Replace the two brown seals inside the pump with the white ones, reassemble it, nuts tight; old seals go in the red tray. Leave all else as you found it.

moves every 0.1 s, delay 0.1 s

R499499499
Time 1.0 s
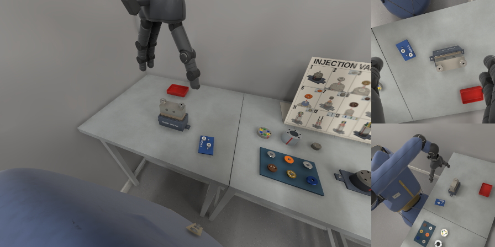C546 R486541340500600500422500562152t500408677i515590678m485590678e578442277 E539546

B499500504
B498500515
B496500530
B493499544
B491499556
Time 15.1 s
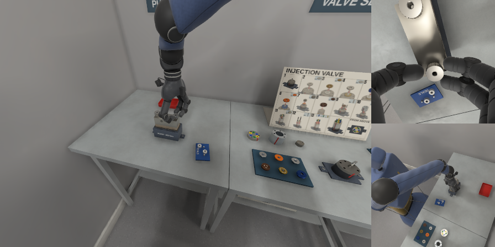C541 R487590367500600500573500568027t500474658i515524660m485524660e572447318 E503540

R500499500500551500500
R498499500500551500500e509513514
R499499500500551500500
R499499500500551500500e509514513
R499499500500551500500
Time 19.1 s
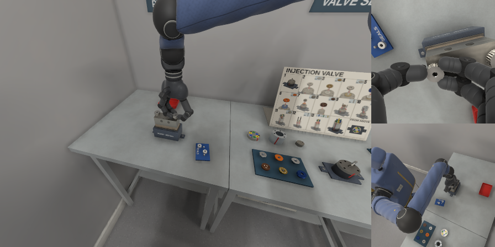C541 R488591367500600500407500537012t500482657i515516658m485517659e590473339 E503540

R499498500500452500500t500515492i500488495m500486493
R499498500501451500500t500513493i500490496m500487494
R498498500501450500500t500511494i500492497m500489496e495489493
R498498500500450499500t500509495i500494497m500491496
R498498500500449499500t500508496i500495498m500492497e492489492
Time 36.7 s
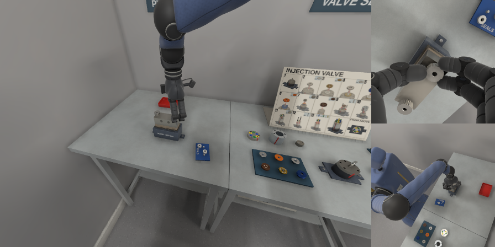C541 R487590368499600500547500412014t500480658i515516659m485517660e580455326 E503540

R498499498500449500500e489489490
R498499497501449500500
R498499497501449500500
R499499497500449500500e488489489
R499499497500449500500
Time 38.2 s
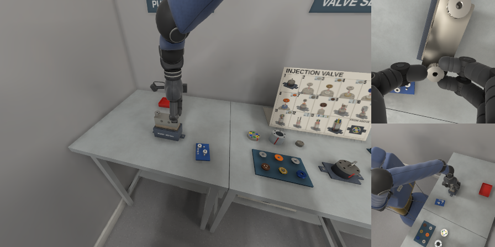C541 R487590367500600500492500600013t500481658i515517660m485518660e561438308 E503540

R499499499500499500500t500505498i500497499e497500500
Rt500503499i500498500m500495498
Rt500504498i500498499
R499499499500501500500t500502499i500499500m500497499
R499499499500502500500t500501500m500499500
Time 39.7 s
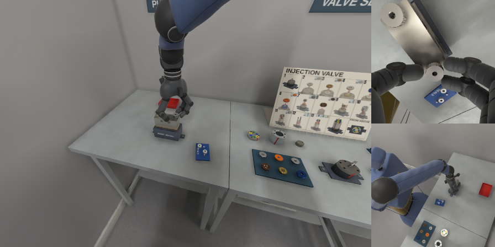C541 R487590367500600500589500545025t500475658i515523660m485523660e571446317 E503540

R499499500500550500500e510512514
R499499500500551500500
R499499500500551500500
R499499500500550500500e510514512
R500499500500550500500
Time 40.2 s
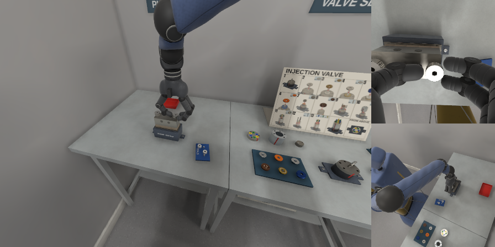C541 R487590368500600500589500455025t500475658i515523660m485523660e578453324 E503540

R499498499500550500500e509513511
R500499499500550500500
R500499499500551500500e508513511
R500500500499551500500
R499499499500550500500
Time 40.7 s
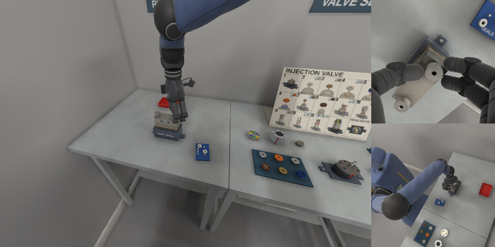C541 R487590368499600500517500402025t500475658i515523660m485523660e583459329 E503540

R500499499500551499500e507513510
R500499498500550500500
R500499498500550500500e507512509
R500500499500537500500
R499499499500518500500
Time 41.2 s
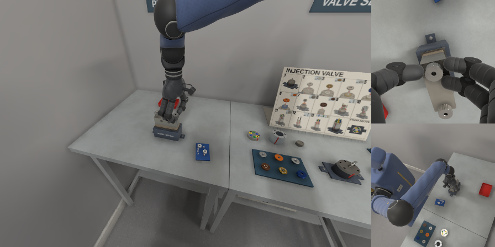C541 R488590368499600500433500426025t500475658i515523660m485523660e587465334 E503540

hold
hold
Rt500501500m500499500
R499499500500498499500t500506500i500495500m500495500
R499499500500495499500
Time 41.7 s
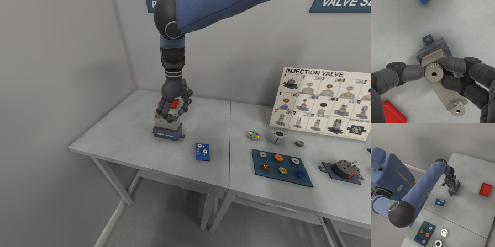C541 R487590368499600500427500432025t500476658i515523660m485523660e587465334 E503540

R498499499500491500500m500495500
R499499499500486500500t500500499i500499499m500499499
R499499499500476500500t500509494i500493496m500493496e496495496
R498499499500467500500t500517489i500486492m500486492
R498498499500458500500t500519488i500484492m500484492
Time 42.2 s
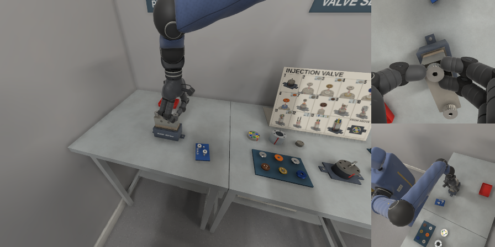C541 R487590368500600500450500413015t500481657i515518659m485518659e585463332 E503540

R498498499500453500500m500485492e492489492
R498497498500451500500t500519490i500485493m500485493
R498497498501450500500t500517491i500486494m500487494
R498498498501450500500t500516492i500488495m500488495e491488490
R498498498501450500500t500513493i500489495m500490496
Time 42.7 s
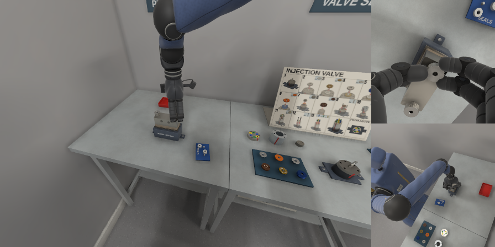C541 R487590368500600500534500406012t500482657i515517659m485516658e581457327 E503540

R498498498500450500500t500510495i500492497m500493497e490488490
R499498498500450500500t500508496i500493497m500494498
R499498498501450500500t500507497i500495498m500496498
R499499498501450500500t500506497e490489489
R499499498500450500500t500505497i500496498m500497498
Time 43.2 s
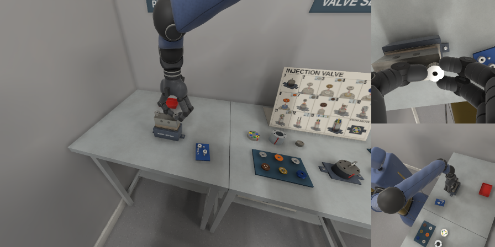C541 R486590367500600500596500471013t500481658i515518660m485516659e575450321 E503540

R499499498500451500500
R499499499500451500500t500506497i500495498m500496498e489489489
R500499499500450500500t500507497i500494497m500495498
R500499498500450500500t500508496i500493497m500494497
R500499498500450500500e488489489
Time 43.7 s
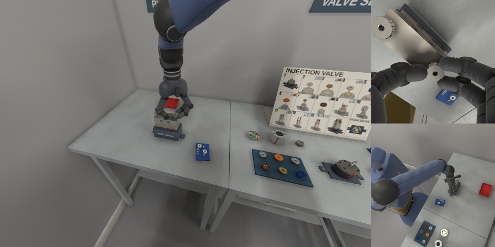C541 R487590367500600500581500558013t500481658i515518660m485517659e569444315 E503540

R500497499501450500500
R499497499501450500500
R499497499500450500500e487491488
R500497499500456500500
R500498499500475500500
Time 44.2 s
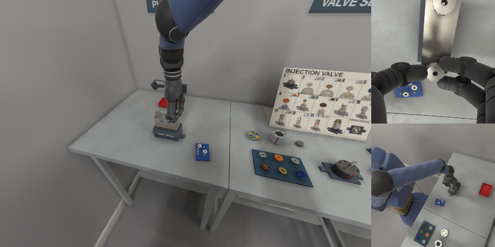C541 R487589367500600500504500600013t500481658i515518660m485517659e562438308 E503540

R500499499500492500500
R499499499
Rt500505498i500495498m500496499
R498496499500501500500
R498488499500503500500
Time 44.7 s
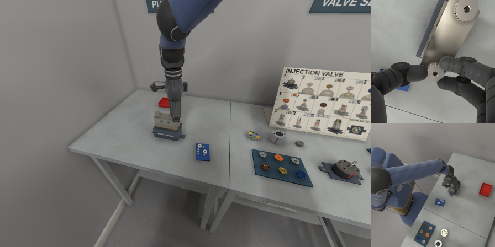C541 R487589367500600500490500599013t500481658i515518660m485517659e562438307 E503540

R501481499500508500500
R506480501500519500500
R512485504500531500500e530510511
R521495508500540500500e540519521
R529505511500545500500t500506497i500494497e546528529
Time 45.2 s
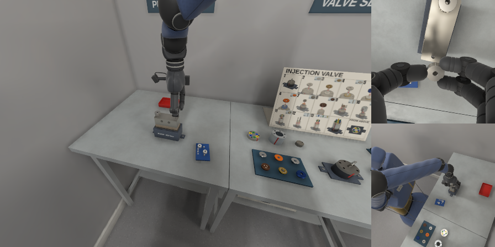C541 R491582368499600500524500597014t500481658i515518660m485517660e575440309 E503540

R532511512499546499500m500494497e542528526
R532515511500546499500e534525520
R531518510500547499500e529522516
R530520510500547499500e528522516
R527524510500547500500e525524517
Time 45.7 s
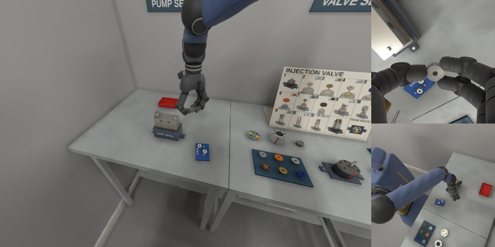C541 R506588374500600500585500553013t500481658i515518660m485517660e590450317 E503540

R524528509501547499500t500507497
R519531506500546499500
R514534504500544500500
R508536502501536500500e521542528
R503535500501526499500e515541527
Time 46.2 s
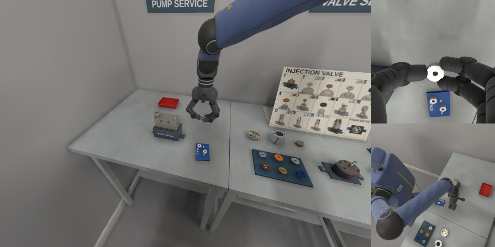C541 R519606379499600499593500464013t500481658i515518660m485517659e605470330 E503540

R500529499500515499500e506529520
R499521499500506500500e500516512
R498512499t500506497m500495498e499509508
R499506499t500504499i500496498m500497499
R499502499
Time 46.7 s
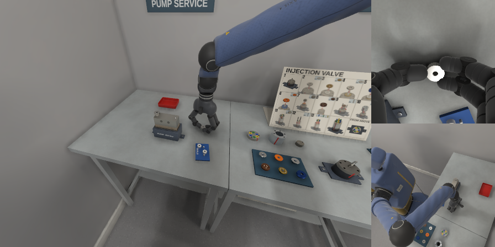C541 R520618379500600499585500447013t500481658i515518660m485517660e606478336 E503540

hold
Rt500505497i500495497m500496498
Rt500507497i500494497m500495498
R499499499t500507496i500493497
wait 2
Rm500495498
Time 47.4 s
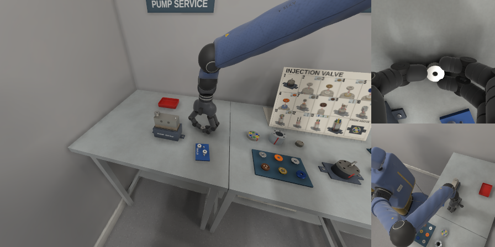C541 R520619379500600500585500447013t500481658i515518659m485517659e606478337 E503540

Rt500505498i500495498m500496498
Rt500502499i500498499m500498499
R499500499t500499500i500501500m500501500
Rt500498500i500502500m500502500
Rt500497500i500503500m500504500
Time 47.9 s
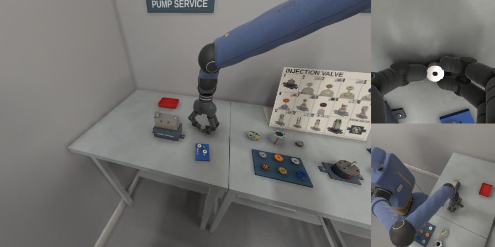C541 R520619379500600500585500447015t500480658i515519659m485517659e606478337 E503540

Rt500496500i500504500m500505500
Rt500496500i500504500
Rm500503500
hold
hold
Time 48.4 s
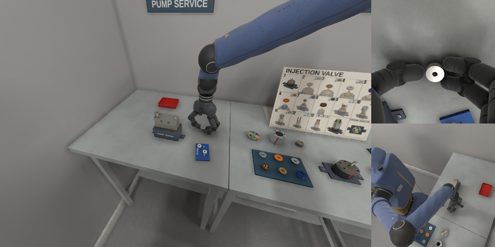C541 R520619379500600500585500447025t500475658i515523659m485523659e606479337 E503540

Ri500500501m500501501
Rt500500501
R499497500
R499489499
R499481499500501499500
R499473499500506499500
R499469499500514500500
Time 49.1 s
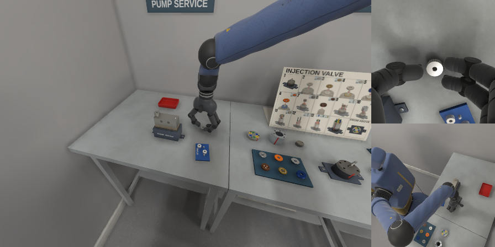C541 R520613379500600500583500444026t500475659i515524660m485524660e606475334 E503540

R498466499500526500500e507490489
R497467499500536500500e505491491
R493468499500542500500e502494493
R490469498500545500500e500496496
R484471497500546500500e496498500
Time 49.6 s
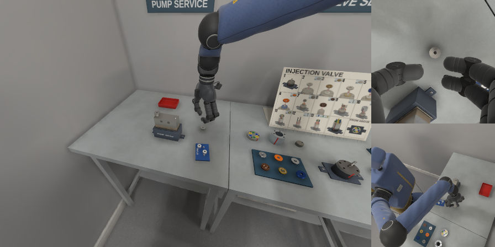C541 R517596379499600500532500405026t500475659i515524660m485524660e609470329 E503540

R480473497500547500500e492498503
R476478497499547500500e487500507
R473481496499547500500e485502509
R471485496500547500500e483504511
R470488495500546500500e481505512
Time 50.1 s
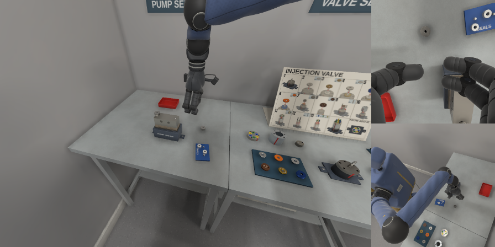C541 R506585377500600500456500410026t500475659i515524660m485524660e604469331 E503540

R470490495500546500500e481506513
R469491495500545500500e479507514
R468493495500545500500e479508514
R468493495500546500500e478508514
R468493496500547501500e478508513
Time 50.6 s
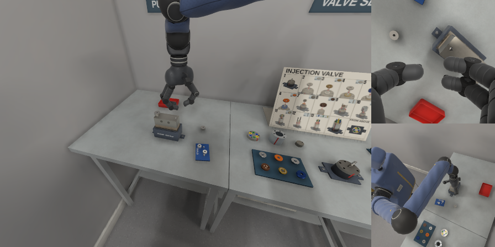C541 R489581375500600500402500482026t500475659i515524660m485524660e590472338 E503540

R468494495500547501500e477509513
R467495495500547500500e476511514
R467497495500546500500e474509512
R467501495500544500500e471493501
R470506496500539500500e470483493
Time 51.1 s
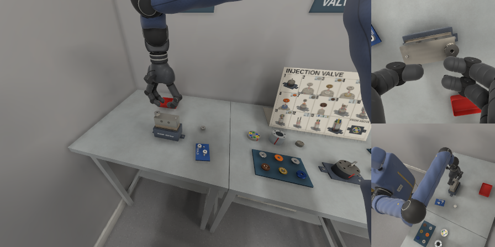C541 R474579373500600500417500556026t500475659i515524660m485524660e579475343 E503540

R478512496501529501500e480494499
R488519498501518501500e492510509
R496521500500509501500e499515511
R499517500e500513509
R499512498
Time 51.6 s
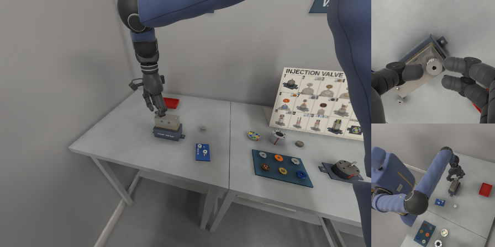C541 R466588372500600500444500583026t500475659i515524660m485524660e569475345 E503540

R499509498
R499505499
hold
R499499499
hold
Rt500504500i500496500m500496500
R499499499500498500500t500505500i500495500m500495500
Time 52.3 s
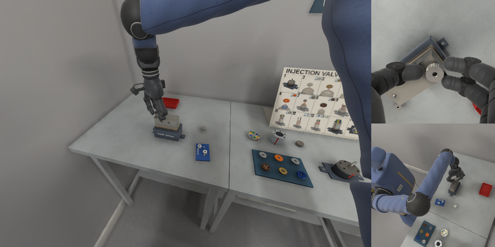C541 R466591372500600500444500583026t500475659i515524660m485524660e570477346 E503540

R499499499500496499500t500505500i500495500m500495500
R499499499500492499500t500504500i500495500m500495500
R499499499500487500500t500501498i500497498m500497498
R500499500500477500500t500510493i500491495m500491495e500494496
R500499500500468500500t500519487i500485491m500484491
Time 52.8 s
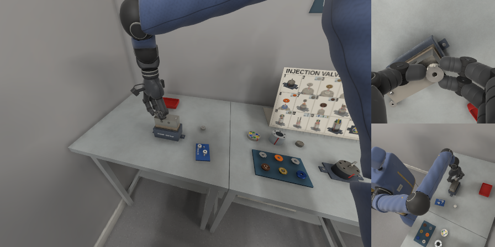C541 R466591372500600500431500573016t500479659i515518660m485518660e569475345 E503540

R499498500500459500500t500521486i500483490m500483490e496489492
R499498500500454500500t500521488i500483492m500482491
R499497500501451500500t500519489i500485493m500483492e495486490
R499497501500450500500t500518490i500486494m500484493
R498497501500449500500t500516491i500488494m500486493e492485489
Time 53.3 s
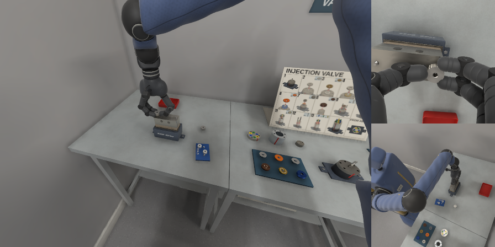C541 R467591373500600500400500501011t500482657i515515659m485517659e567468340 E503540

R498498501500449500500t500514492i500490495m500487494
R498498500500448500500t500511494i500492496m500490495e490485488
R498498500500448500500t500510495i500493497m500491496
R497498500501449500500t500509495i500494497m500492496e488485487
R497498500501449500500t500508495
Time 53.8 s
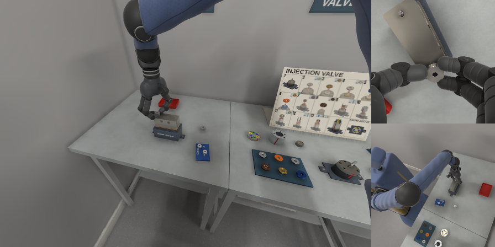C541 R466591373499600499441499420012t500481658i515515659m485517660e562460333 E503540

R497498499501448499500t500508496i500495497
R497498499500448499500m500493496e486486486
R497498499500449500500i500494497m500492496
R497498498500449500500e486486485
R498498498500449500500t500510495i500493497
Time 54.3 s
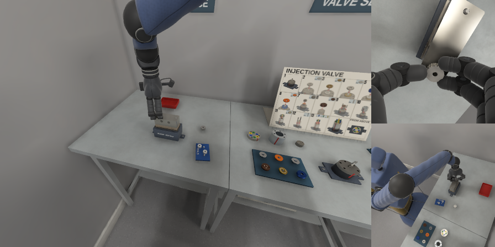C541 R466591374500600500531500405013t500481658i515516659m485517660e555452325 E503540

R498498498501449500500e484486485
R498498498501448500500
R498498497500447500500e482487483
R498498497500446500500
R499498497500446500500
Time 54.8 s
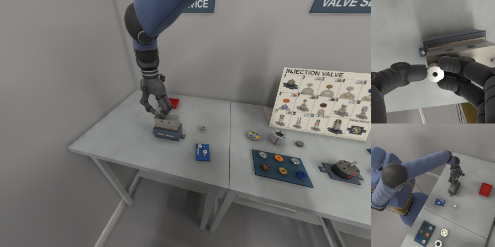C541 R465591373500600499596500470013t500481658i515516660m485517660e546444316 E503540

R499498498500446500500t500508496i500494497
R499498498501447500500e480490482
R500498498501446500500
R500498498500446500500
R500498498500447500500e479493484
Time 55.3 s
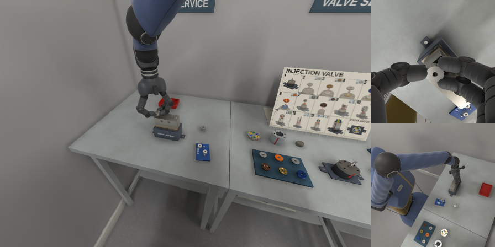C541 R466591373500600500583500556013t500481658i515516660m485517660e538440308 E503540

R500498498500446500500
R500497499500447500500
R500498499500462500500
R500498499501483500500
hold
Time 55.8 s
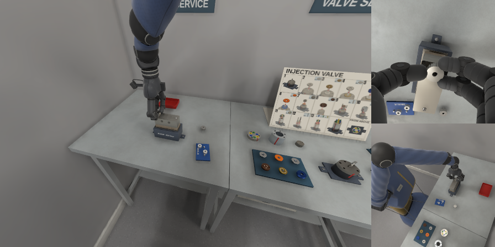C541 R466591373500600500504500600013t500481658i515516660m485517660e528436299 E503540

hold
R499498500500502500500t500506497i500496498m500495497
R499498500500505500500t500501500i500499500m500499500e509504510
R499498499500512500500t500499500i500501500m500501500e522507520
R499498499500521500500t500498500i500503500m500502500e531511528
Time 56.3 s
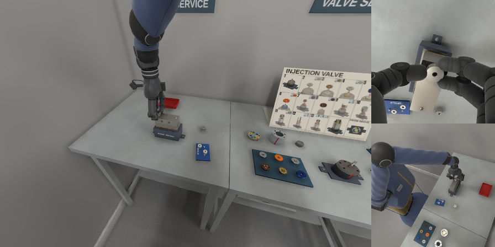C541 R466591373500600500508500600014t500480659i515516660m485518660e532437303 E503540

R499499500500535500500t500496499i500504499m500503499
R499499500500547500500t500495499i500507499m500505499
R498499499500552500500t500495500i500506500
R497499499500553500500t500497500
R498499500500553500500t500499500e516514520
